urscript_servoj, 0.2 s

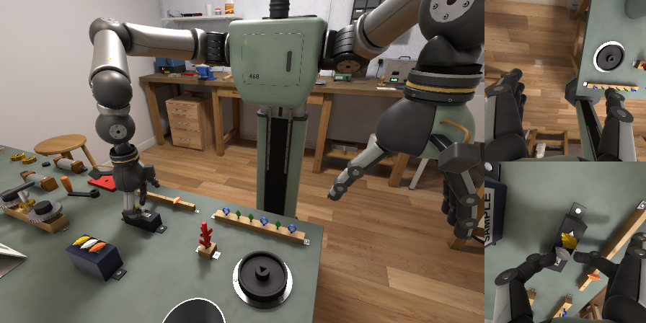R joints 101 33 -117 88 -69 10 -63, 583 -219 49, 1 0 -100, -88 -48 -1, 24, tips 0 -22 129, 23 100 132, 0 19 130, -23 99 132. L joints 129 33 -133 81 -76 34 -140, 602 315 243, 0 0 -100, 0 -100 0, 126, tips 0 76 145, 23 -74 147, 0 -74 147, -23 -74 147. Torso joints 691. Base. Camera 912 215 454, -81 -33 -49, -37 93 -2
servoj([1.7712, 0.5680, -2.0471, 1.5346, -1.1999, 0.1757, -1.1077]) # right
rq_move(206) # right
set_thumb([0.000, -0.022, 0.129]) # right
set_index([0.023, 0.100, 0.132]) # right
set_middle([0.000, 0.019, 0.130]) # right
set_ring([-0.023, 0.099, 0.132]) # right
servoj([2.2548, 0.5778, -2.3300, 1.4169, -1.3253, 0.6015, -2.4454]) # left
rq_move(0) # left
set_thumb([0.000, 0.076, 0.145]) # left
set_index([0.023, -0.074, 0.147]) # left
set_middle([0.000, -0.074, 0.147]) # left
set_ring([-0.023, -0.074, 0.147]) # left
set_torso([0.691])
set_base([0.000, 0.000, 0.0000])

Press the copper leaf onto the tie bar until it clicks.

servoj([1.7997, 0.5735, -2.0613, 1.5794, -1.1955, 0.1824, -1.0741]) # right
set_index([0.023, 0.103, 0.129]) # right
set_middle([0.000, 0.020, 0.130]) # right
set_ring([-0.023, 0.102, 0.130]) # right
servoj([2.2563, 0.5773, -2.3301, 1.4165, -1.3266, 0.6027, -2.4461]) # left
set_base([0.000, 0.000, 0.0002])
